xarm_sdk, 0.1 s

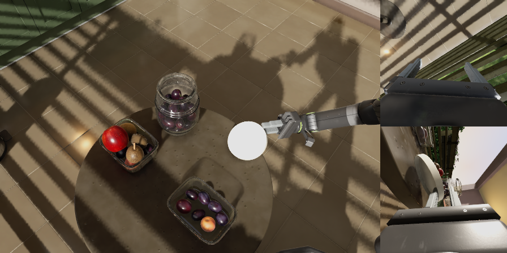R 185 -588 84, 99 7 12, -12 -1 99, 26. L 641 234 110, 0 0 -100, 0 100 0, 110. Camera 555 -64 950, -10 -55 -83, -99 16 2
right.set_servo_cartesian([184.7, -587.6, 83.7, 83.2, -0.4, 93.9])
right.set_gripper_position(203)
left.set_servo_cartesian([640.7, 234.0, 109.8, 179.9, -0.1, -180.0])
left.set_gripper_position(850)

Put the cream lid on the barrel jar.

right.set_servo_cartesian([177.9, -590.0, 62.9, 87.0, -0.1, 95.9])
left.set_servo_cartesian([640.7, 234.2, 109.7, 179.9, -0.2, -180.0])
